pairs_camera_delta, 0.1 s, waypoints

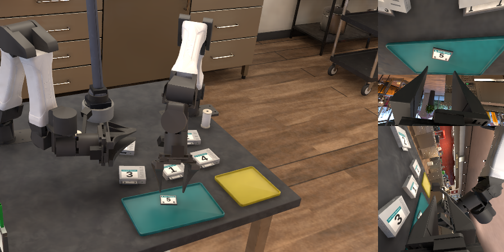R -151 22 1377, 97 -2 23, 10 -86 -50, 24. L -43 157 1320, -4 100 1, 99 3 16, 56. Camera 857, 11 -85 -51

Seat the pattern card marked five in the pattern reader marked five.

R: position x=+0 y=+1 z=+0 rotation rx=+0.3 ry=-0.2 rz=+0.4 grip=-1 | L: position x=+0 y=+2 z=+0
